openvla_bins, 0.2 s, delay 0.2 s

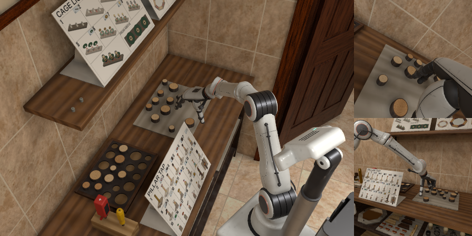R 69 -26 1942, -4 66 75, -77 -49 39, 136, tips 21 -15 175, 34 148 177, 9 143 178, -14 57 94, -30 56 85. Base. Camera 1523, 1 -67 -74

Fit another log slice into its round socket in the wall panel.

128 133 133 128 128 128 254 128 132 128 128 121 129 128 123 128 128 128 128 128 128 128 128 128 128
